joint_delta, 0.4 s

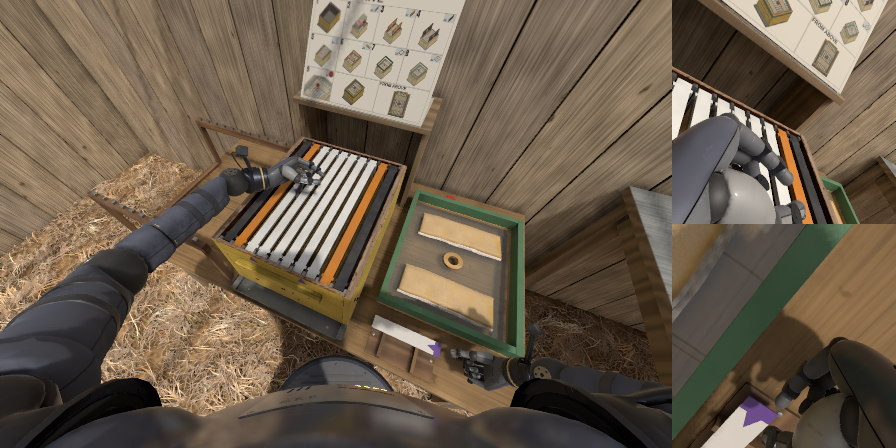R joints -18 74 -53 99 94 -10 106, 221 -333 45, 36 81 -45, -18 -41 -89, 8, tips 15 30 124, 15 63 125, 6 43 74, -10 40 66, -21 39 60. L joints 48 31 -57 65 140 -43 -9, 619 50 339, -28 -94 -21, -96 29 0, 6, tips 15 -31 125, 16 -62 125, 6 -43 74, -10 -40 66, -21 -39 60. Torso joints 674. Base. Head 0 54. Camera 123 0 808, 58 0 -81, 0 -100 0

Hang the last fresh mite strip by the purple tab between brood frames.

R527456490465452483532501t500500500i500500500m500500500r500500500l500500500 L500500500500500500499500t500500500i500501500m500500500r500500500l500500500 B500500500
